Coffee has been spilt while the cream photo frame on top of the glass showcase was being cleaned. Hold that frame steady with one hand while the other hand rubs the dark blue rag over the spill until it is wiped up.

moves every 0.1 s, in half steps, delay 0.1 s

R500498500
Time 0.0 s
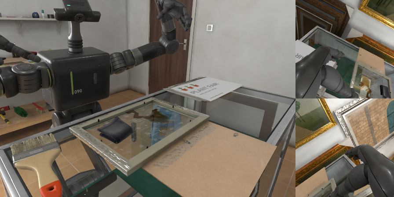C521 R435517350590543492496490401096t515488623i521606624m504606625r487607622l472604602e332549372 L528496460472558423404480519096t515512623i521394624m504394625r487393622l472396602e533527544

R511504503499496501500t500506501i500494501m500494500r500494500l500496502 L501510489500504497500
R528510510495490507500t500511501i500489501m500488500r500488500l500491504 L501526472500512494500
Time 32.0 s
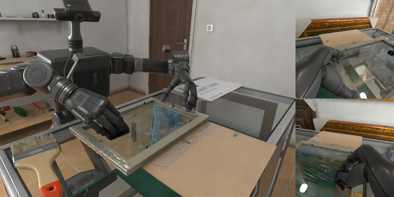C521 R482562368557578527566477429006t516534625i520553626m506556627r488552620l473549609e362548357 L526563411451573452442515580096t516507623i521394624m504394625r487393622l472396602e541559528

hold
hold
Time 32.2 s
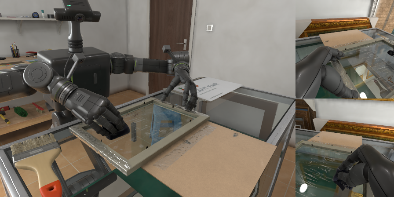C521 R482562368557578527566477429006t516534625i520553626m506556627r488552620l473549609e362548357 L526563411451573452442515580096t516507623i521394624m504394625r487393622l472396602e541559528

R500498500t503535484i499480491r500499500l500501500
R500494500t502522491i500490496m499495496r500505501l498507501
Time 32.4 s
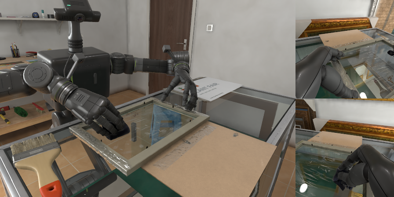C521 R482562368557578527566477429006t516534625i520553626m506556627r488552620l473549609e362548357 L526563411451573452442515580096t516507623i521394624m504394625r487393622l472396602e541559528

R500494500t500502498i500507499m498508499r499512501l498518501
R500494500t499504499i500504499m499500498r500503501l502504499 L497506500
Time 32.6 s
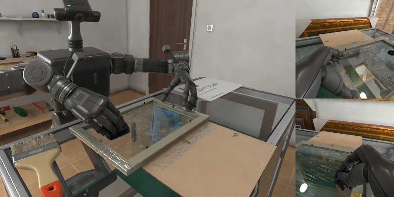C521 R482562368556578527566477428006t516534625i521553626m505556627r488553621l472551610e362548357 L526563411451573452442515580096t517508623i521394624m504394625r488393622l472396602e541559528

R500486500t499498500i500507499m500503499r500505500l501506499 L497494500
R500472500t499491500i500511499m500507499r500510500l500509499 L497480500
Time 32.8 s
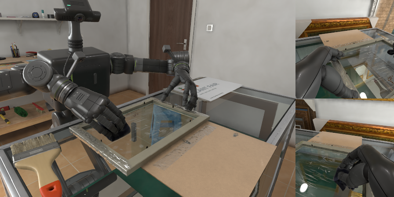C521 R482561368556578527566477428011t516534624i521559626m504561626r488559622l473559610e362548357 L526563411451573452442515580096t516508623i521394624m504394625r488393622l472396602e541559528

R496452501t499485499i500517498m500515498r500518499l500512500 L498456504
R487434501t499481499i500516500m500516499r500517500l500515500 L499434511t501503501r500499500
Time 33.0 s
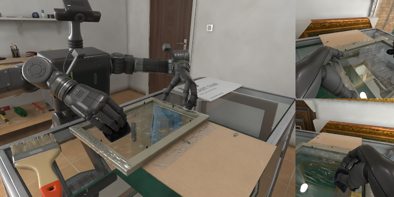C521 R482558368556578527566477428022t515528624i521566625m504566625r488566621l472566609e363547357 L525561410451573452442514580096t513507623i521394624m504394625r487395622l472396602e541558528

R476416500t500483500i500515501m500516500r500513500l499517500 L499416525t502504501r501498499
R463406498t500485500i500515501m500515501r500514500l500516500 L501406537t502503500
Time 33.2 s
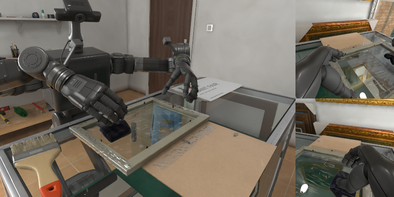C521 R480551367556578527566477428046t515516624i521577625m504577625r488578621l472575610e363545357 L526554412451573452442515580096t513509623i521394624m504394625r487395622l472396602e541556527

R449406494t500485500i500516500m500516500r500516500l500518497e474468510 L503404551t501502500
R441410494t500484500i500516500m500516500r500517500l500516495e467472511 L505410560r500499500
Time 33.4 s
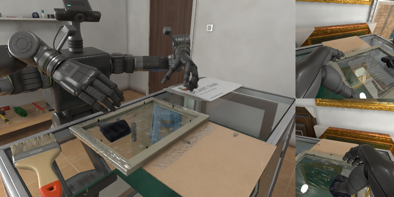C521 R478544367556578527566477428060t515509624i521584626m504584625r488584621l472585610e362542358 L526547414451573452442515580096t514510623i521394624m504394625r487394622l472396602e541553528

R444426494t501485500i500515499m500517500r500517500l500514493e471482510 L504426558
R453444496t501489499l500508496e480490510 L502444547
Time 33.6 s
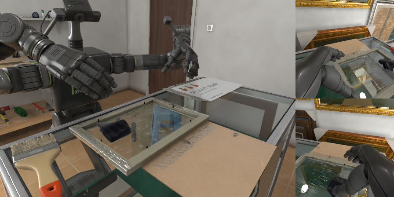C521 R470533366557578527566477428088t515496624i521599626m504598625r488598622l472598606e358539359 L526536422452573452442515580096t515512623i521394624m504394625r487393622l472396602e541549530

R473468497i500504499l500505497e485490508 L503468527
Re494496503 L501490510
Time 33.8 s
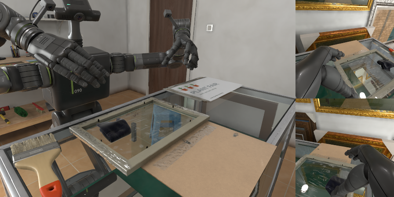C521 R467529366557578527566477428096t515490624i521605625m504605625r488605622l473601604e356538360 L527532425452573451442515580096t515512623i521394624m504394625r487393622l472396602e540547533

hold
hold
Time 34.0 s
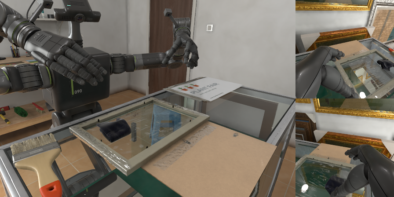C521 R466528366556578527566477428096t515488623i521605624m504606625r488606622l473602604e355538360 L527531427451573452442515580096t515512623i521394624m504394625r487393622l472396602e540547533

hold
hold
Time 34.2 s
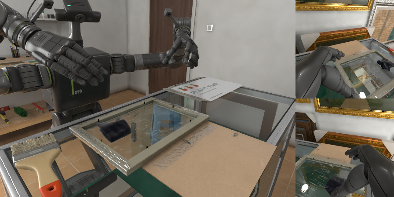C521 R466528366556578527566477428096t515488623i521605624m504606625r488606622l473601604e355538360 L527531426451573452442515580096t515512623i521394624m504394625r487393622l472396602e540547533

hold
hold
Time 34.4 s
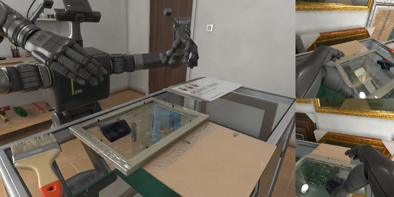C521 R466528366556578527566477428096t515488623i521605624m504606625r488606622l473601604e355538360 L527531426451573452442515580096t515512623i521394624m504394625r487393622l472396602e540547533

hold
hold
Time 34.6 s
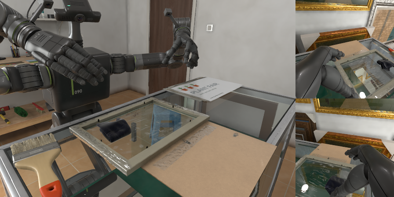C521 R466528366556578527566477428096t515488623i521605624m504606625r488606622l473601604e355538360 L527531426451573452442515580096t515512623i521394624m504394625r487393622l472396602e540547533

hold
hold
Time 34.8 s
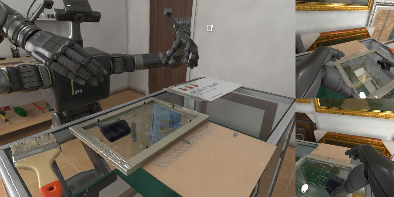C521 R466528366556578527566477428096t515488623i521605624m504606625r488606622l473601604e355538360 L527531426451573452442515580096t515512623i521394624m504394625r487393622l472396602e540547533

hold
hold
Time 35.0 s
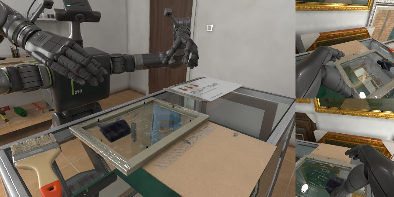C521 R466528366556578527566477428096t515488623i521605624m504606625r488606622l473601604e355538360 L527531426451573452442515580096t515512623i521394624m504394625r487393622l472396602e540547533

hold
hold
